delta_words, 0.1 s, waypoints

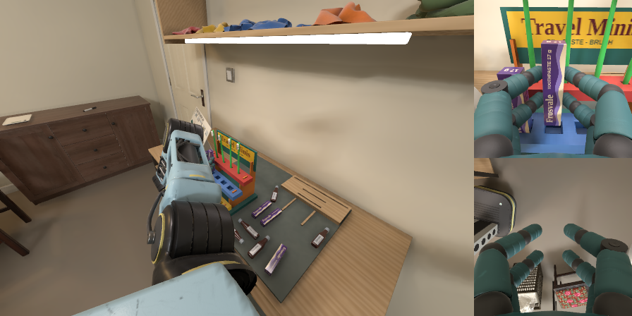R 473 331 -478, 2 100 -1, 58 -2 -81, 24, tips 19 -20 131, 19 20 131, -19 20 131, -19 -20 131. L -125 456 652, 75 0 66, 66 0 -75, 16, tips 18 17 130, 19 -16 130, -19 -16 130, -19 16 130. Base. Head 70 34. Camera 647, 0 56 83, 100 0 0

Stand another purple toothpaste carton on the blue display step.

R right 0 tipaway 0 open 1i500500500m500500500r500498500 L down 9 near 2 tipnear 1 tipleft 1 close 14t500478489i500536477m500535478r500466479 B500500499 E497500
